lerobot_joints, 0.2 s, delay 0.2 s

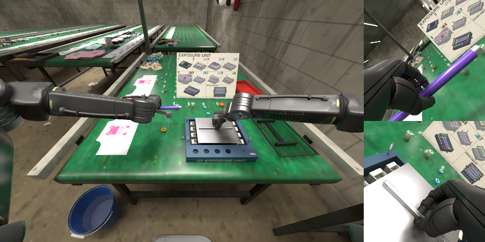R joints 112 47 -120 111 69 -52 67, 546 -162 63, -6 5 -100, 99 14 -5, 3, tips 15 31 103, 18 48 103, 4 47 101, -9 34 56, -18 33 50. L joints 114 36 -120 114 33 -64 102, 601 109 132, 44 0 -90, -90 0 -44, 9, tips 14 -31 104, 18 -53 104, 3 -52 103, -8 -34 56, -18 -33 50. Torso joints 595. Base. Head 0 42. Camera 138 -1 472, 74 0 -67, 0 -100 0
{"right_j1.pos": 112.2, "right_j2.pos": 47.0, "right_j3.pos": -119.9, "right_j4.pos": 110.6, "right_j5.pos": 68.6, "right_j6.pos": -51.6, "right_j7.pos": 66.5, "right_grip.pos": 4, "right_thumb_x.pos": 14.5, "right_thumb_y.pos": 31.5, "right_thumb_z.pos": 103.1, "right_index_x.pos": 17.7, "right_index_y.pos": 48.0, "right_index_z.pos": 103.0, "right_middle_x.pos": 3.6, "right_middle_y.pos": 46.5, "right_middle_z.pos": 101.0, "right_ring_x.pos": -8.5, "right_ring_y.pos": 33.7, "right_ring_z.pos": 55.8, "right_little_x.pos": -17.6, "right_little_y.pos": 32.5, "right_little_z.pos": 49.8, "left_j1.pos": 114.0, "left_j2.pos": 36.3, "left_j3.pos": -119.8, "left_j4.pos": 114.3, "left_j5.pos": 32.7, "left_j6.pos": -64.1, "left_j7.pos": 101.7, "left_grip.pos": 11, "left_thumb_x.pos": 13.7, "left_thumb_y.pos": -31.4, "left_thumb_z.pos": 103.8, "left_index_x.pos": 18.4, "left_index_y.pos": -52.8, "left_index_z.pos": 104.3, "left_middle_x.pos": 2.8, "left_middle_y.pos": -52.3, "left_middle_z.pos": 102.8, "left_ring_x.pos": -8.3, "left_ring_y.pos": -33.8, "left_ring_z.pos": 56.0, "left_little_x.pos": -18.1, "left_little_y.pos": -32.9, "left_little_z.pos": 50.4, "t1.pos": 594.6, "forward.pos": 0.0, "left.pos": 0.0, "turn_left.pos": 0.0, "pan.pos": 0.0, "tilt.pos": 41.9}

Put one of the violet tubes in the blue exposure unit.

{"right_j1.pos": 110.7, "right_j2.pos": 46.7, "right_j3.pos": -120.2, "right_j4.pos": 110.2, "right_j5.pos": 67.4, "right_j6.pos": -51.0, "right_j7.pos": 67.0, "right_grip.pos": 0, "right_thumb_x.pos": 15.1, "right_thumb_y.pos": 43.6, "right_thumb_z.pos": 98.3, "right_index_x.pos": 17.6, "right_index_y.pos": 41.3, "right_index_z.pos": 100.8, "right_middle_x.pos": 3.8, "right_middle_y.pos": 42.2, "right_middle_z.pos": 99.2, "right_ring_x.pos": -8.6, "right_ring_y.pos": 33.8, "right_ring_z.pos": 56.2, "right_little_x.pos": -17.8, "right_little_y.pos": 32.9, "right_little_z.pos": 49.6, "left_j1.pos": 114.0, "left_j2.pos": 36.3, "left_j3.pos": -119.8, "left_j4.pos": 114.3, "left_j5.pos": 32.7, "left_j6.pos": -64.2, "left_j7.pos": 101.7, "left_grip.pos": 0, "left_thumb_x.pos": 14.8, "left_thumb_y.pos": -49.2, "left_thumb_z.pos": 96.2, "left_index_x.pos": 17.7, "left_index_y.pos": -44.0, "left_index_z.pos": 101.5, "left_middle_x.pos": 3.4, "left_middle_y.pos": -45.0, "left_middle_z.pos": 99.5, "left_ring_x.pos": -8.4, "left_ring_y.pos": -33.9, "left_ring_z.pos": 55.4, "left_little_x.pos": -17.3, "left_little_y.pos": -32.3, "left_little_z.pos": 50.0, "t1.pos": 594.7, "forward.pos": 0.0, "left.pos": 0.1, "turn_left.pos": 0.0, "pan.pos": -0.1, "tilt.pos": 41.9}
